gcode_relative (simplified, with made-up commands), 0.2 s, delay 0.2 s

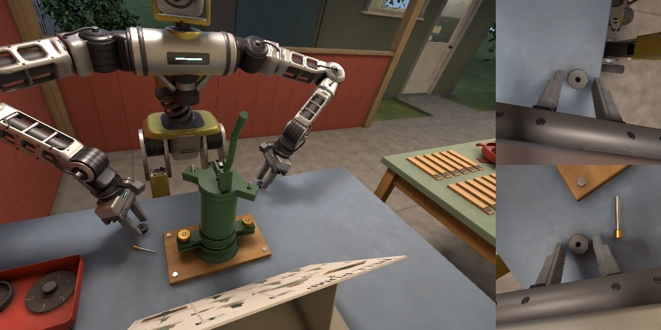R 354 -191 27, 13 35 -93, 94 -35 0, 40. L 270 216 27, -4 -37 -93, -100 10 0, 40. Base. Camera 846 -137 570, -73 36 -58, 37 92 11

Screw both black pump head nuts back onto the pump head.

T1 G91 G1 X0.3 Y-0.2 Z-1.0
T2 G91 G1 X-0.2 Y-0.5 Z-0.9
